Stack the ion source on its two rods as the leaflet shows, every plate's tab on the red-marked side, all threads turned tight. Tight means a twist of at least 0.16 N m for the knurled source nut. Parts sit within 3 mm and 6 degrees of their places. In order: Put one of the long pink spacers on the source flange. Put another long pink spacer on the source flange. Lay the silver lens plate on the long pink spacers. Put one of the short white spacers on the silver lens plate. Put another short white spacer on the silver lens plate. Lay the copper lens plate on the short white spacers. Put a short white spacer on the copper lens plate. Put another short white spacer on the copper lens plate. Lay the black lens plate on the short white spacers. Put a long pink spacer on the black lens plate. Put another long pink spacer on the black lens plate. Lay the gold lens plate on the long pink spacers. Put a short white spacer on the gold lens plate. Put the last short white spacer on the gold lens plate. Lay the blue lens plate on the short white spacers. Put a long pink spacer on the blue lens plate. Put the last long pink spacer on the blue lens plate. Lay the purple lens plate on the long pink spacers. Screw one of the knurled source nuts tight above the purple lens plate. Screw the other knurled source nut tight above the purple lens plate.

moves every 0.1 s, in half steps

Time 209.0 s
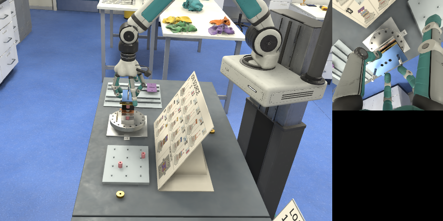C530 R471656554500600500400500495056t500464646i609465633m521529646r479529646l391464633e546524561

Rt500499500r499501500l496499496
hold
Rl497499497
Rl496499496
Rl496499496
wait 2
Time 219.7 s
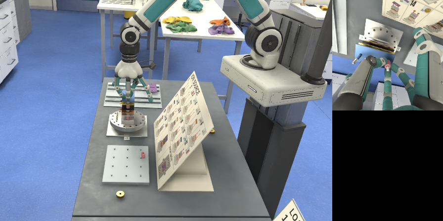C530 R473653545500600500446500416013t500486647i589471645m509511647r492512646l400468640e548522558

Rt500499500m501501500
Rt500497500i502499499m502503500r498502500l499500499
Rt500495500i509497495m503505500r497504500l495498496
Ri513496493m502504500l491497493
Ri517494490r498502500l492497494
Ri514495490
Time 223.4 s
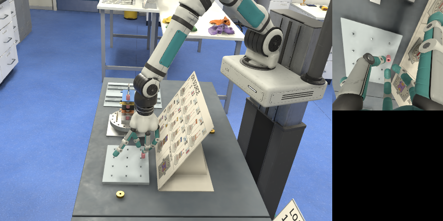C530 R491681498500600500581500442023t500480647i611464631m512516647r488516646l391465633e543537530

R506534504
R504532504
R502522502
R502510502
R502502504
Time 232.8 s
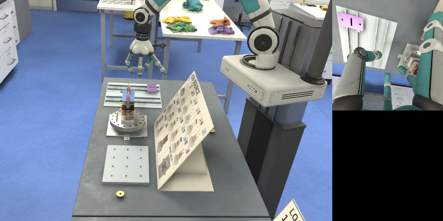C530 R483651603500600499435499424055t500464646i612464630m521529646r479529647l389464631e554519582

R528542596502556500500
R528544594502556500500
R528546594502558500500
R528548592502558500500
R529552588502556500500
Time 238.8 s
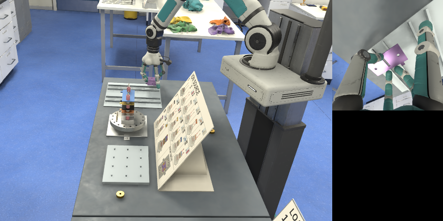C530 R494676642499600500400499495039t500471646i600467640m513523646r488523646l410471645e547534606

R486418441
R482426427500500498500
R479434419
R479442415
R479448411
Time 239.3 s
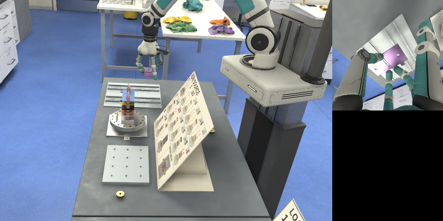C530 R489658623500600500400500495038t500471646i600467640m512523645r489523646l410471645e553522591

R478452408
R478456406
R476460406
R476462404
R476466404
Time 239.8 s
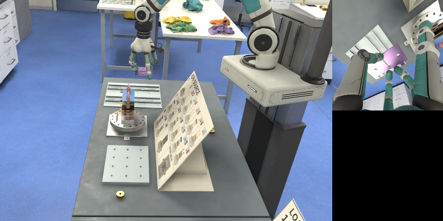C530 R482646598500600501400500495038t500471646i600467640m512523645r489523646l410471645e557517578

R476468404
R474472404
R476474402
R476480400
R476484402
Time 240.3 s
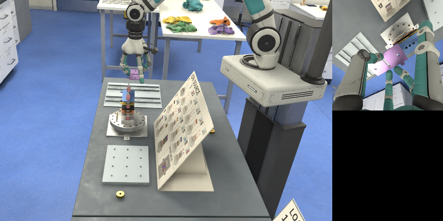C530 R475640571500600501400500495038t500471646i600467640m512523645r489523646l410471645e557516568

R477494410
R481502423
R489514451
R495522478
R500516496
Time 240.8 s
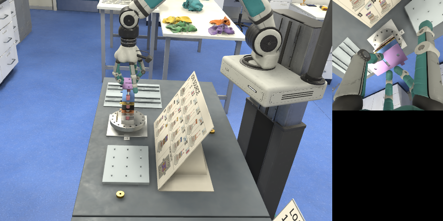C530 R471642554500600500400500495038t500471646i600467640m512523645r489523646l410471645e553519562

R502508502
hold
hold
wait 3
R502498504
hold
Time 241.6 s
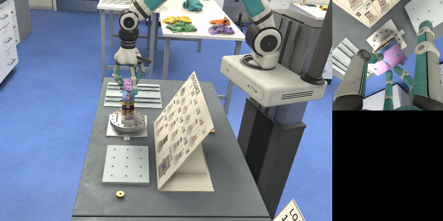C530 R471643554500600500400500495038t500471646i600467640m512523645r489523646l410471645e552519562

hold
hold
R500500500
R500502500
R500506500
R500508500
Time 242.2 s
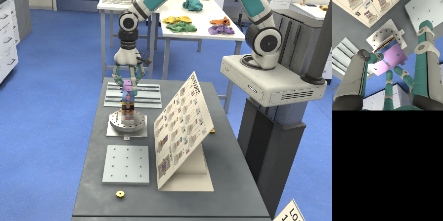C530 R471644554500600500400500495038t500471646i600467640m512523645r489523646l410471645e551519562

R502508500
R502508500
R502508502
R502504502
hold
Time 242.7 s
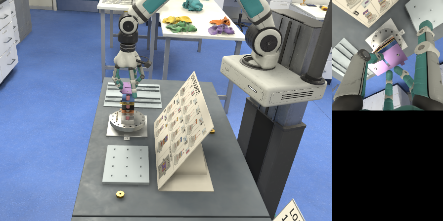C530 R471646554500600500400500495038t500471646i600467640m512523645r489523646l410471645e550520562

hold
R502500502
R502504502
R502508500
R502510500
R502508502
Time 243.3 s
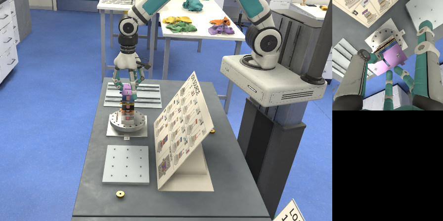C530 R471648554500600500400500495038t500471646i600467640m512523645r489523646l410471645e549521562

R500504502
R498500502
R502500502
R504500502
R506500502
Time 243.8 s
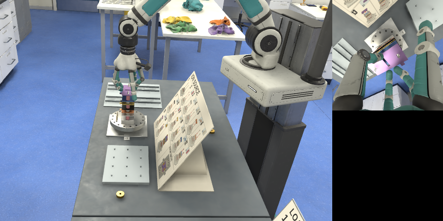C530 R471649554500600500400500495037t500470646i600467640m512523645r490522646l410471645e549521562

R506498500
R504498498
R502500498
R500500502
R500502502
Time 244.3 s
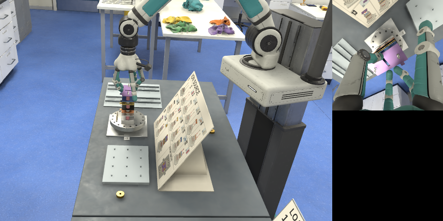C530 R471649554500600500400500495037t500470646i600467640m512523645r490523646l410471645e549521561

hold
R502500502
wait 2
Rt500516493m496489496r504489495
Rt500509496i504499497m500495498r500494497l493498496
Rt500499499i509497493m506503501r494503500l487496492
Rt500493500i508498494m509507501r490508501l478493485
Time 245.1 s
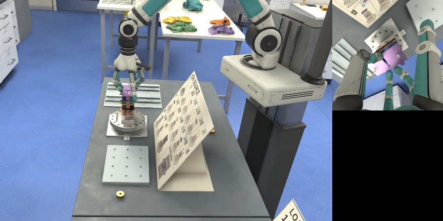C530 R471650554500600500400500495038t500470646i603466637m512523645r490523645l405469642e548522561

Rt500492500i506498495m510508501r489509501
Rt500493501i505499495m507506501r492506501
Ri504499496m503502500r496502500
Rt500500501
Rt500501500i502499498
Rt500501500
hold
hold
Ri504499496
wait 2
Rt500499500m500501501r500500501
Rt500489503i499500500m506509503r494508503l504501503
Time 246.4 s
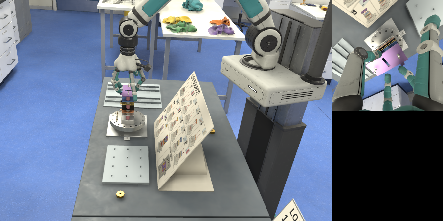C530 R471650554500600500400500495058t500463647i608465634m522530646r478530646l388464630e548522562

Rt500473505i491503507m517523505r483523505l513504510
Rt500456502i482506511m525534502r475534502l520506514
Rt500459498i482506510m525534498r475534498l516505510
Ri487504505m517524495r483524495l509503504
Rt500486496l502501500
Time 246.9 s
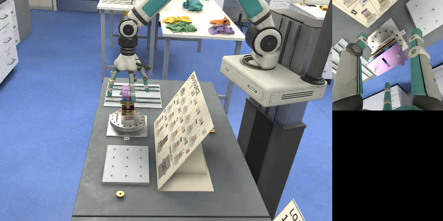C530 R471650554500600500400500495146t500418650i587472648m547565650r453565650l411471647e548522562

Ri500500498l502501499
hold
R502492500t500503499i499500499m499499499r501499499l504501500
R502478500t500508500i495502500m497495500r503495500l506502500
R502464500500498500500t500511500i492503500m495493500r505493500l509503500
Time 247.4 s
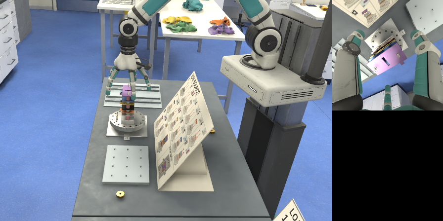C530 R471649554500600500400500495158t500411647i584473647m552571647r448572647l416473647e549521562

R502454494500496500500t500511500i491503500m494492500r506492500l510503500
R503454482500494500500t500509500i490503500m494491500r506491500l510503500
R502466462500486500500t500506500i490503500m494491500r506491500l510503500
R503482446500478500500t500505500i489503500m494491500r506491500l510503500
R504494442500472500500t500505500i489504500m493491500r507491500l511504500
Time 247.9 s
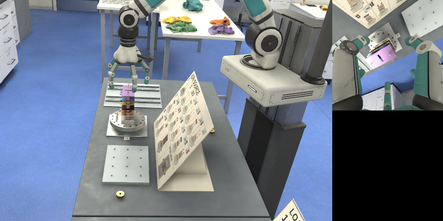C530 R471639546500600500401500484128t500426647i568478647m542557647r458557647l432478647e554518559

R503502444500470500500t500506500i489504500m493491500r507491500l511504500
R505506446500468500500t500507500i489504500m493491500r507491500l511504500
R505510446498468500500t500508500i489503500m493491500r506491500l511504500
R503512446498468500500t500508500i489503500m493490500r507491500l511503500
R503512448500470500500t500509500i489503500m493490500r507490500l511503500
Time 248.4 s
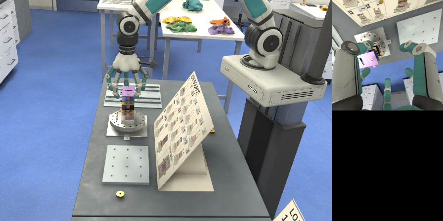C530 R472641531500600500410500456099t500437647i552483647m532544647r468544647l448483647e552520553

R503514448500470500500t500509500i489504500m493490500r507490500l511504500
R505516448498468500500t500509500i488504500m493490500r507490500l512504500
R503516448498468502500t500509500i488504500m493490500r507490500l512504500
R503518450500470502500t500510500i488504500m493490500r507490500l512504500
R503518450500470500500t500511500i489504500m493490500r507490500l511504500
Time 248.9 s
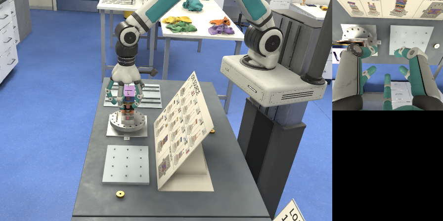C530 R473646516500600501426500432067t500451647i536488647m522530647r478530647l465489647e550523546

R505518450498468500500t500512500i489504500m493490500r507490500l511504500
R505518450498468500500t500512500i494502500m496495500r504495500l506502500
R503518450500470500500t500511499i495502499m497496499r503496499l505501499
R503520450500470500500t500511499
R503520450500468500500t500506500
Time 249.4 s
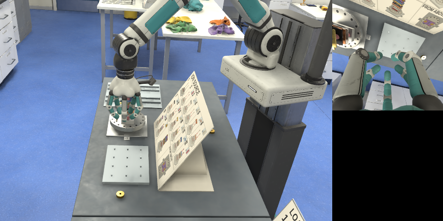C530 R473651502500600501449501414040t500468646i525492647m516521647r484522647l475492647e547528539

R505520450498468500500t500505500m499499500r501499500
R503520452498470500500t500501500i499500500m499499500r501499500
R503522452498470502500t500505498i492502497m495494497r505493497l507503497
R503522452500468502500t500502500i499500500m500500501r500499500l501500500
R505522452500468500500t500503499i497501499m498497499r502497499l503501499
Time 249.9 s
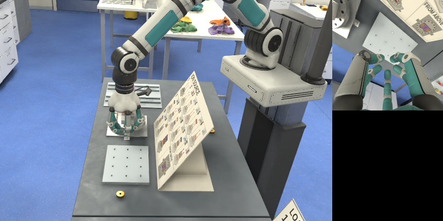C530 R474658488500600500477500403030t500475646i521493645m513518645r487517645l479493645e544535531

R503522452500468500500t500498501i503499502m502503502r498503502l497499502
R503522452498470500500t500500501
R503522452498470500500m502502501
R503522452498468500500r499501500
R503524452500468502500
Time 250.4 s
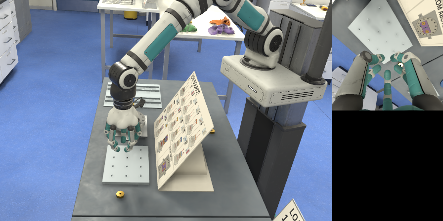C530 R475664474500600500506500400034t500475647i523492647m515520647r485520647l476492647e542543523

R505524452500470502500
R505524452498470500500
R503524454498468500500
R503526454500468500500
R503528450500470500500
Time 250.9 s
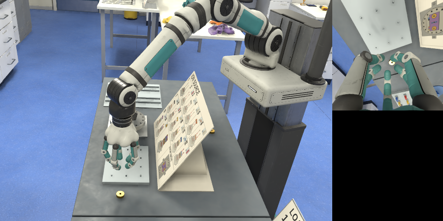C530 R475672461500600501535500406034t500475647i523492647m515520647r485520647l476492647e541553516

R503530448498472500500
R505532448498478502500
R505532454500486502500
R502530472
R501522488
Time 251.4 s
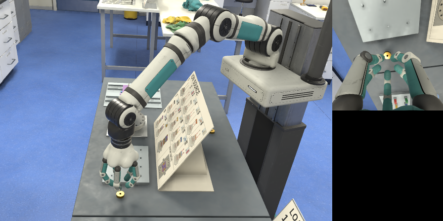C530 R476681448500600501550501414034t500475647i523492647m515520647r485520647l476492647e540566508

R500512498498500500500
R502504502
hold
hold
R502508508
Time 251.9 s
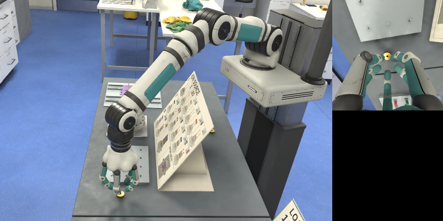C530 R476683448500600500550500414034t500475647i523492647m515520647r485520647l476492647e540568508

R501520512
R501530512
R502534508
R502532504
R502524504
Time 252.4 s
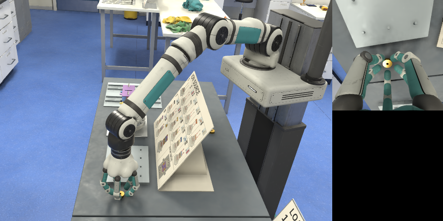C530 R476691449500600500550500414034t500475647i523492647m515520647r485520647l476492647e539572508

hold
hold
hold
R502498502
Rt500502500i498501500m498498500r501499500l502501500
Rt500506500i495502500m496495500r503496500l505502500
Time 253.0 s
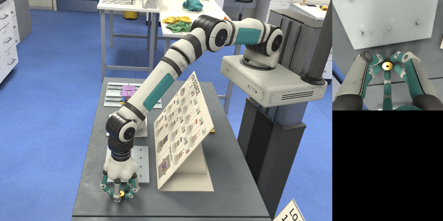C530 R476692449500600500550500414033t500476647i523493647m514519647r485520647l477492647e539573508

R500498502
Rt500506500i494502500m496495500r503496500l505502500
Rt500506500i494502500m496495500r503496500l506502500
Rt500502500i494502500m499499500r501500500l506502500
Rt500503498i496501498m497496497r502497498l504501498
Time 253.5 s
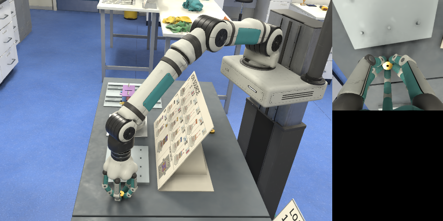C530 R476692449500600500550500414023t500481648i517495648m512516648r488517648l482494648e538573508

Rt500507496i491503495m493491494r506492495l509503495
Rt500511494i486504491m490486491r509487492l514504491
Rt500512494i484505490m489485490r510486491l516505490
hold
Ri486505491
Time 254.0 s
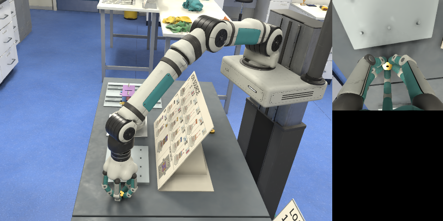C530 R476693449500600500550500414020t500483647i516495646m511514647r488516647l482495647e538574508

Rm489487491l516504491
hold
hold
R502478502
R502456504
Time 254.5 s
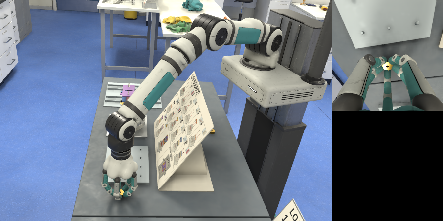C530 R476691449500600500550500414020t500483647i516495646m511514647r488516647l482495647e539572508

R501440516500498500500
R502434536500494500500
R500432560500484500500
R499434578500476500500
R499440590500474500500
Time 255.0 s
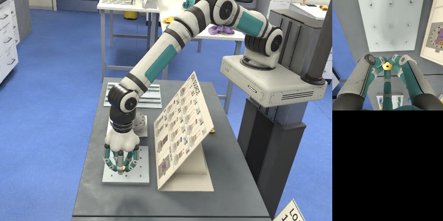C530 R476673463499600500561500421020t500483647i516495646m511514647r488516647l482495647e541554515

R498444592500472498500
R498448594500472498500
R498450596502472500500
R500452598502472500500i487505492m488488491r511487491l516503491
R500454598500472500500
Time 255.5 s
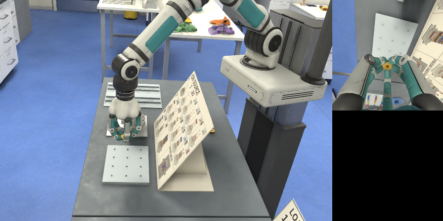C530 R475661486500600500578500438020t500483647i516495646m511514647r488516647l482495647e544536530

R498456598500472500500
R498456600502472500500
R498458600502472498500
R500460600502472498500
R500462600500472500500
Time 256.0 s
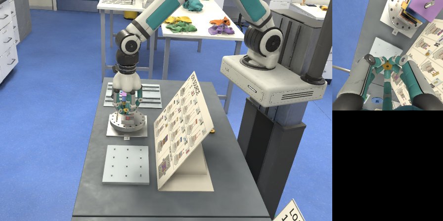C530 R474650512500600500592500460021t500483647i516496646m510515647r488516647l482494647e548525544

R498462602500472500500
R498464602502472500500
R500468600502472500500
R499474590500480500500i487504493l516505491
R499482576500488500500
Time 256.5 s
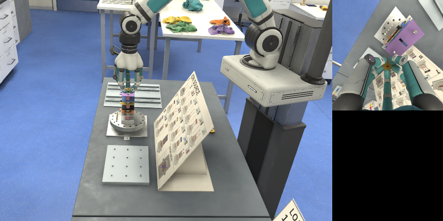C530 R473641540500600499599500484021t500483647i516495646m510515647r488516647l482494647e553519556

R499496550
R500510526
R501512510
R502506504
hold
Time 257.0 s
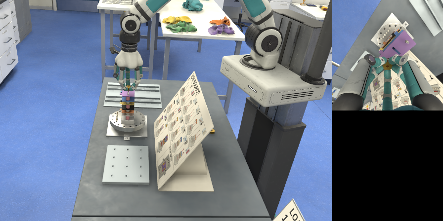C530 R473643545500600500599500486021t500483647i516495646m510515647r488516647l482495647e553519559

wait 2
R502500500
R502502502
R502506504
R500506504
R500506502
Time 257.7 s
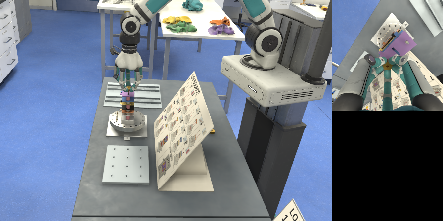C530 R473645545500600500599500485021t500483647i516495646m510515647r488516647l482495647e552519559

R502506500
R502508500
R502508502
R502506502
R502506502
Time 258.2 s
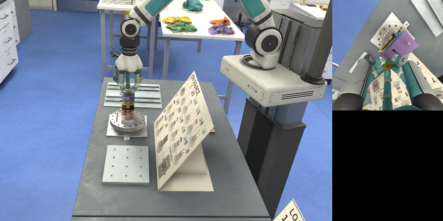C530 R473647545500600500599500485021t500483647i516495646m510515647r488516647l482495647e551520558

R502506502
hold
Rt499511494i487503493m489487491r512488491l516505491
hold
hold
R502502500500544500500
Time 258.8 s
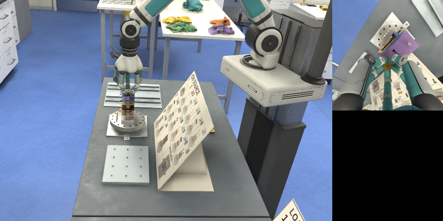C530 R473647545500600500599500485020t500483647i516495646m511515647r488516646l482495647e551520558

R504502500500586500500
R504502500500604500500
R502502500500606500500
R502502500500606500500i487506493m487489491r509487492l516503491
R502500500500606500500
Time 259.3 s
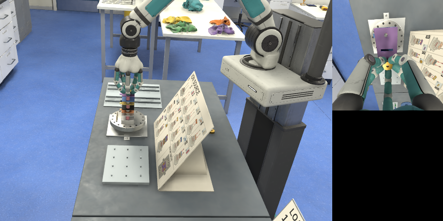C530 R473648545500600500551501414020t500483647i516494647m512514647r490516646l482496646e551520558

R502500500498606500500
R502502500498606500500
R502502500500606500500i487506492m486489490l516502491
R500500500500606500500
R500500500500606500500i487507492r508486492
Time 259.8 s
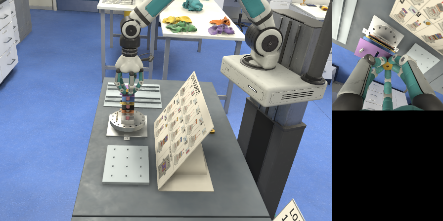C530 R473648545500600500467500406020t500483647i516494647m511514647r489516646l482495646e551520558

R500500502500606500500
R500500502500606500500
R500500502500606500500
R500500502500606502500
R500500502500606502500
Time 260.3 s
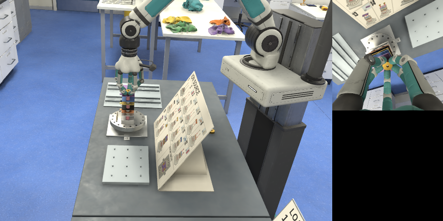C530 R473648545500600500401500484020t500482647i516496646m510515647r488515646l483494646e551520558

R500500502500606500500i487505493m488488491r511488492l516505491
R500500504500606500500
R502500504500606502500
R502500504500606502500
R502500504498606500500i486504493r511488492
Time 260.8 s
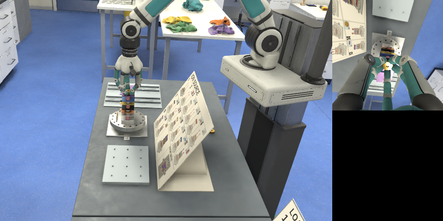C530 R473648545500600500431499573020t500483647i516496647m510515647r488515646l483494646e551520558

R502500504498606500500
R502500504500606500500
R502500504500606500500
R504500502500606500500
R504500502500604500500
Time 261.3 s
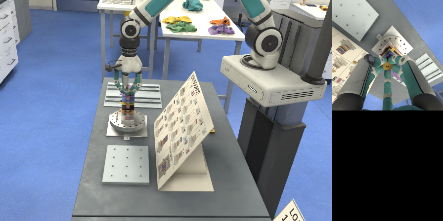C530 R473648545500600500523500597020t500483647i516495647m511514647r489515646l482495646e551520558

R504500502500604500500
R504500502500606500500
R504500502500604500500
R504500502500578500500
R504500502500536500500
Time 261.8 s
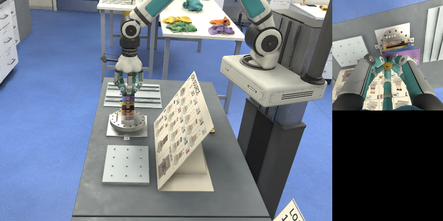C530 R473648545499600500590501543020t500483647i516495647m511514647r489515646l482495646e551520558

hold
R504500500500500498500i487506492r509487492
hold
Rm488489492r509488492l515504491
R504502500t500505498i494503497m494495497r505494497l508502497
